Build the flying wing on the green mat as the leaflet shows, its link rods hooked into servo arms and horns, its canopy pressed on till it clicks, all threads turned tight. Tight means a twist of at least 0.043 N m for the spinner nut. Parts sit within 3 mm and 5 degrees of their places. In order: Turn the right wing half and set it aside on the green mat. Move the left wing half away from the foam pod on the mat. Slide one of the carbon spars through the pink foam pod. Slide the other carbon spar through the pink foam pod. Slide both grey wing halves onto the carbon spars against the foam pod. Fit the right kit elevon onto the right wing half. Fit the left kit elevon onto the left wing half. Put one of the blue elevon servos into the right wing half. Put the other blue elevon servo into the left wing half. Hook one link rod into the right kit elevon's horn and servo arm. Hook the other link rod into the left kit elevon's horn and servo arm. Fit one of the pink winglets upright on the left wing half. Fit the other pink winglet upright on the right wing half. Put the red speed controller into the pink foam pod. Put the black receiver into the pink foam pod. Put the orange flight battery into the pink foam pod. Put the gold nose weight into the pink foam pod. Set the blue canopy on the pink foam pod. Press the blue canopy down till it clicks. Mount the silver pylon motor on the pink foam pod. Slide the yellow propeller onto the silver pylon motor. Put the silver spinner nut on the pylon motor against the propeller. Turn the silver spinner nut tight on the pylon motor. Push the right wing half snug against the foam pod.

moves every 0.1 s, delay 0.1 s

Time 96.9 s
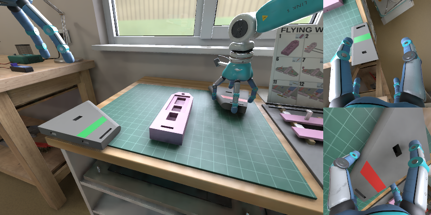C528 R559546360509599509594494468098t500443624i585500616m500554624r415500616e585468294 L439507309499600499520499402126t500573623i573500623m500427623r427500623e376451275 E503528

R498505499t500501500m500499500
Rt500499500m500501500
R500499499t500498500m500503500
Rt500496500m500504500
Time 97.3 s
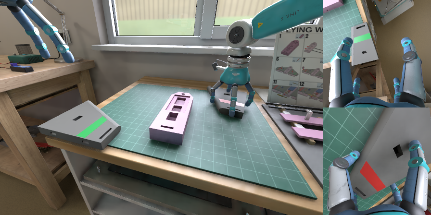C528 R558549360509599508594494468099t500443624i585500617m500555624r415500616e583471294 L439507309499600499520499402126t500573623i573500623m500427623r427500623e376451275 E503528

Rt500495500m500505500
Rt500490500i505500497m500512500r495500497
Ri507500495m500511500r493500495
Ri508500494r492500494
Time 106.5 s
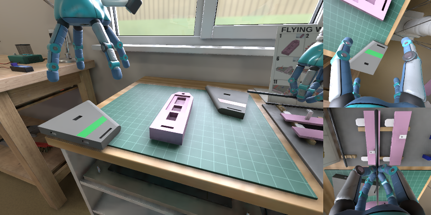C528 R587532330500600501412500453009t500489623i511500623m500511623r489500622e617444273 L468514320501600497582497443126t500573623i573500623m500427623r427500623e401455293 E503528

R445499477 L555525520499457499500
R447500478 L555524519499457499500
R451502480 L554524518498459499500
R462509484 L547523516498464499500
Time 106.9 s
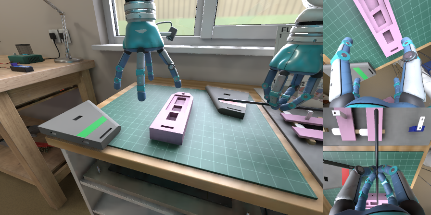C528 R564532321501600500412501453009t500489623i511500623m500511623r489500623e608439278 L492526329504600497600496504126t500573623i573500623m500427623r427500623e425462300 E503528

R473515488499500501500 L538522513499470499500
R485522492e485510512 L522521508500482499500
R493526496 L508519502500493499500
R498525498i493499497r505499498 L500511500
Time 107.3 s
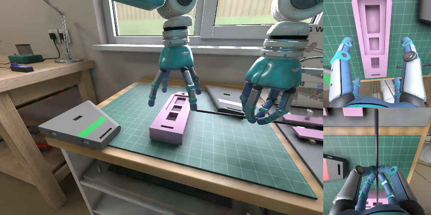C528 R551539315500600499412500453009t500489623i511500623m500511623r489500623e599441284 L508536335506600497589497546126t500573623i573500623m500427623r427500623e444470299 E503528

R500519499i493499497r505499498 L500503499501500500500
R501510499i493499497r505499498
Ri493499496r505499497
Ri493499496r505499497
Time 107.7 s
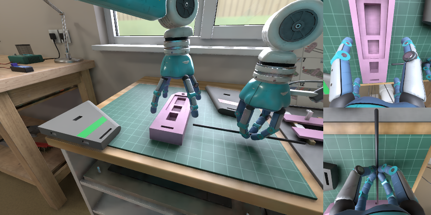C528 R551548315500600499412499453009t500489623i511500623m500511623r489500623e597447286 L509539335506600497588496547126t500573623i573500623m500427623r427500623e445472299 E503528

Ri493499496r505499497
R499499500i493498497m500495498r505498498 L500500500
R493500503501501500500i493498497r505498498 L498505502499500500500
R487502505501501499500i493498497r505498498 L497511503
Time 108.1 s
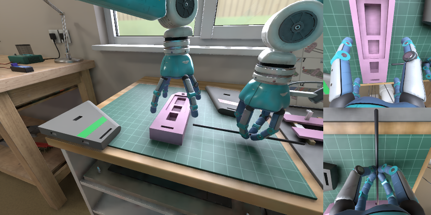C528 R551548315500600499412500453009t500489623i511500623m500511623r489500622e597447287 L508539335506600497588496547126t500573623i573500623m500427623r427500623e445472299 E503528

R485503506i493498497r505498498 L497513502
R487503505501501499500i493498496r505498498 L498512501t500496500i495500500m500505500r504500500
R492501503i493498496r505498498 L500508500t500497501i494500502m500505502r505500502
Rt500505498i493498496r505498498 L501503499500500499500t500496501i493500502m500508503r506500502
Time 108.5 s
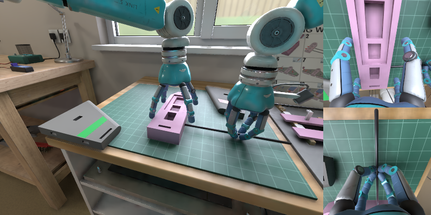C528 R546550317502600500411501455009t500489623i511500623m500511623r489500623e592449289 L507545336506600496588497547126t500572623i572500623m500426622r428500623e446475298 E503528

Ri493498497r505498498 L502501498t500498501i495500503
Ri493498497r505498498 Li495500502
Ri493498497r505498498
Ri493498497r505498498 Lt500499500i496500500m500505501r502500500
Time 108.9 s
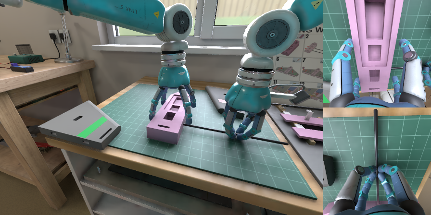C528 R545550318502600501411502455008t500489623i511500623m500511623r489500623e591449289 L507546337506600496588496547125t500568624i568500625m500430624r434500625e446476298 E503528

Ri493498497r505498498 Li498500500
Ri493498496r505498497 Lt500502499i504500499m500497499r496500499
Ri493498496r505498497 Lt500499500i499500500m500501500r501500500
R498498500i493498496r505498497 Lt500497500i497500500m500503500r503500500
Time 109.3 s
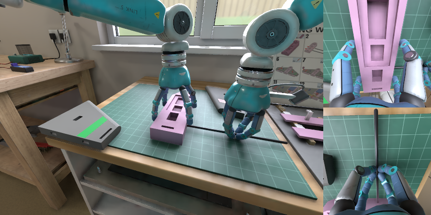C528 R545550318501600501411502455008t500489623i511500623m500511623r489500623e591449289 L507546336507600496588496547122t500568624i566500625m500433625r433500625e446476298 E503528

R496498500i493498497r505498498
R494498500i493498497r505498498 Lt500500499i504500499m500497499r496500499
R494498501i493498497r505498498 Lt500497500i498500500m500502500r501500500
R494498501i493498497m500496498r505498498 Lt500498500i499500500m500502500r501500500
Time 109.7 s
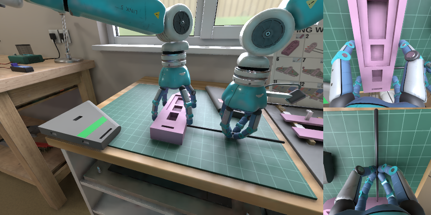C528 R543550318501600501411502455008t500489623i511500623m500511623r489500623e590449290 L507546336507600496588496547119t500566624i565500624m500434624r434500625e446476298 E503528

R495499501i493498497r505498498 Li497500500
R497499500i493498497r505498498 Lt500499500i499500500m500501500
Ri493498496r505498497 Lm500499500r500500499
Ri493498496r505498497 Li501500500
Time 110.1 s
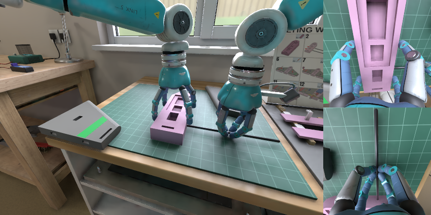C528 R541550319501600501411502455009t500489623i511500623m500512623r489500623e588450290 L507546336507600496588496547116t500565624i564500624m500436624r435500625e446476298 E503528

Ri493498496r505498497 Lr499500500
R499499500i493498497r505498498 Lr499500500
R495499501i493498497r505498498
R489499503i493498497r505498498
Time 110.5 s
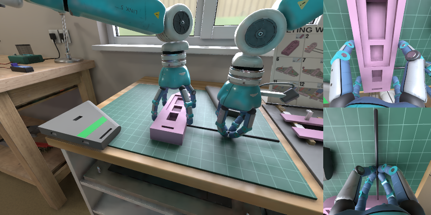C528 R541550319501600501411502455009t500489623i511500623m500512623r489500623e588450290 L507546336507600496588496547117t500564624i565500624m500434624r434500624e446476298 E503528

R485498504500501500500i493498497r505498498
R483498504i493498497r505498498
R484498504i493498497r505498498
R487499504t500504498i494498497m500496498r504498498
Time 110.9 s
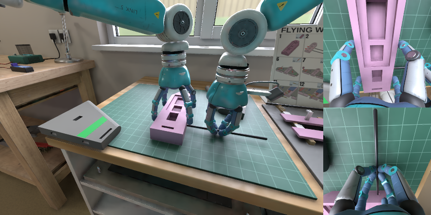C528 R534550321501600501410502456009t500489623i511500623m500512623r489500623e584451292 L507546336507600496588496547117t500564624i565500624m500434624r434500624e446476298 E503528

R492499502t500502499i498499499m500498499r502499499
Rt500499500i501500500m500501500r499500500
Rt500498500i502500500m500502500r498500500
Rt500497500i503500500m500503500r497500500
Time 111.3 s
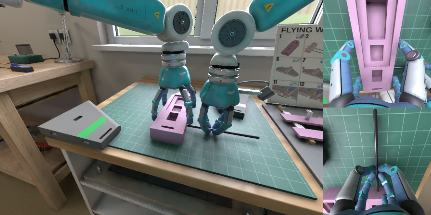C528 R531550322501600501410502456011t500488623i512500624m500513623r488500623e581452293 L507546336507600496588496547117t500564624i565500624m500434624r434500624e446476298 E503528

Rt500496500i504500500m500504500r496500500
Rt500494500i507500500m500506500r494500500
Ri505500500m500504500
hold
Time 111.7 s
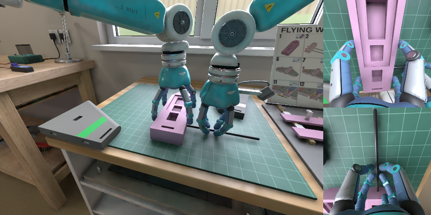C528 R531550322501600501410502456021t500483623i517500623m500517623r484500623e581452293 L507546336507600496588496547117t500564624i565500624m500434624r434500624e446476298 E503528

hold
hold
R507499497500499501500
R516499493
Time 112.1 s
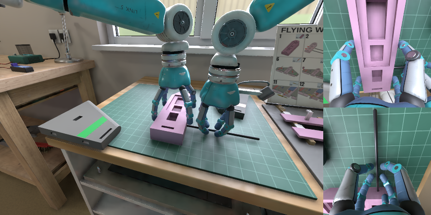C528 R531550322501600501411501455024t500481623i519500624m500519623r482500623e581452293 L507546336507600496588496547117t500564624i565500624m500434624r434500624e446476298 E503528

R528499489
R536499487501499500500
R542500485
R544500484
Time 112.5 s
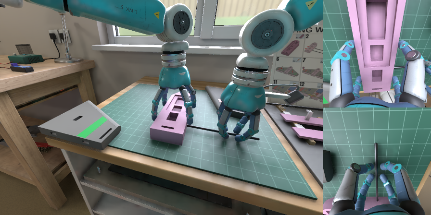C528 R545550318500600501411501454024t500481623i519500624m500519623r482500623e590450290 L507546336507600496588496547117t500564624i565500624m500434624r434500624e446476298 E503528

R542499485
R538499486e527492484
R530500489
R521499493
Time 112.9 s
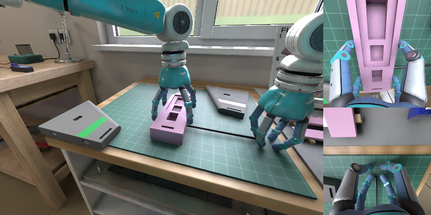C528 R562551312500600501411501454024t500481623i519500624m500519623r482500623e604446283 L507546336507600496588496547117t500564624i565500624m500434624r434500624e446476298 E503528

R512499495
hold
hold
Rt500503500i497500500m500498500r503500500
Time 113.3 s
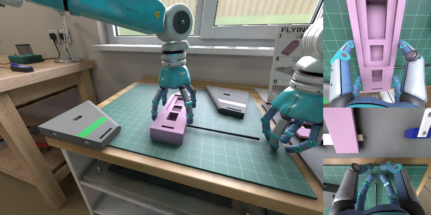C528 R567551310500600501411501454024t500481623i519500624m500519623r482500623e608445280 L507546336507600496588496547117t500564624i565500624m500434624r434500624e446476298 E503528

Rt500505500i494500500m500495500r505500500
Rt500505500r505500500
Rt500505500i494500500m500495500r506500500
Rt500505500i494500500m500495500r506500500
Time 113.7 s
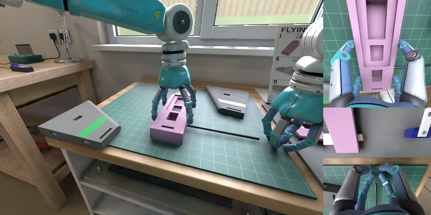C528 R567551311500600501411501454015t500486623i514500624m500515623r486500623e608445281 L507546336507600496588496547117t500564624i565500624m500434624r434500624e446476298 E503528

Rt500505500i494500500m500495500r506500500
Rt500505500i494500500m500495500r506500500
Rt500505500i493500500m500494500r506500500
Rt500506500i494500499m500494500r506500499
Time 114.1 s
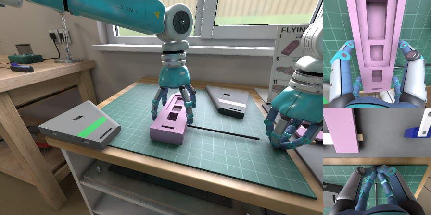C528 R567551311501600501411501454005t500491624i508500624m500510624r492500624e608445281 L507546336507600496588496547117t500564624i565500624m500434624r434500624e446476298 E503528

R494499501m500493499
R487500504t500506497i491500496m500492496r509500496
R483500505t500507496i491500495m500492495r510500495
R481500505m500492496r509500496
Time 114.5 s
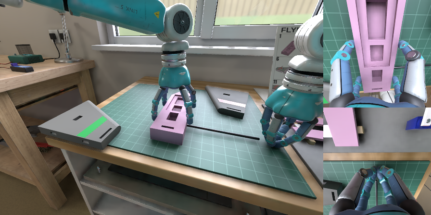C528 R563550312501600501411501454001t500493625i507500625m500508625r493500625e606446282 L507546336507600496588496547117t500564624i565500624m500434624r434500624e446476298 E503528

R476499507i491500495r510500495
R471498509m500492496
R468497510r508500496
R469497510
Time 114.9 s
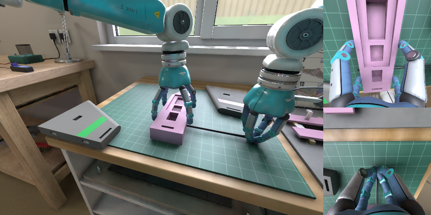C528 R552550315501600501411501454000t500493625i507500625m500507624r494500625e599447286 L507546336507600496588496547117t500564624i565500624m500434624r434500624e446476298 E503528

R472497508t500506496
R478498506i492500495
R483498505m500493496
R487498504t500506497m500493496
